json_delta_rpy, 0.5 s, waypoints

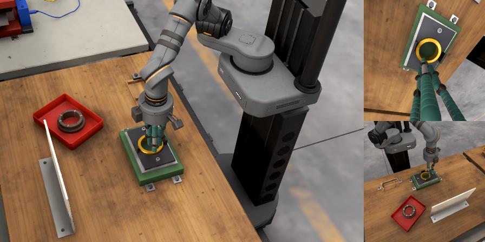R 480 171 100, 0 0 -100, -39 -92 0, 19. Base. Camera 820 1041 1209, -30 -61 -73, -92 38 6

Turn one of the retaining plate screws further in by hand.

{"arm": {"position": {"x": -0.2, "y": -26.7, "z": 0.4}, "rotation": {"roll": -0.1, "pitch": 0.1, "yaw": 49.8}}, "base": {"forward": 0.1, "left": 0.0, "turn_left": 0.0}}
